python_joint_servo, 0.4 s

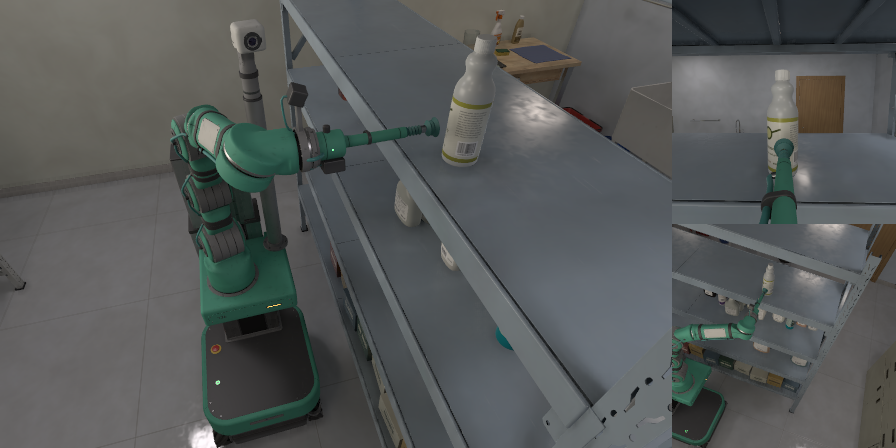R joints -17 3 2 70 60 90 69, 464 430 448, -3 100 0, 99 3 16, 40. Torso joints 510. Camera 997 117 776, -71 19 -67, 26 96 -1
arm.servo_j([-0.290, 0.061, 0.026, 1.229, 1.041, 1.567, 1.209])
arm.gripper.move(0.040)
torso.move(0.510)

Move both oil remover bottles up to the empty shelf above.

arm.servo_j([-0.134, -0.063, 0.073, 1.380, 1.003, 1.774, 1.040])
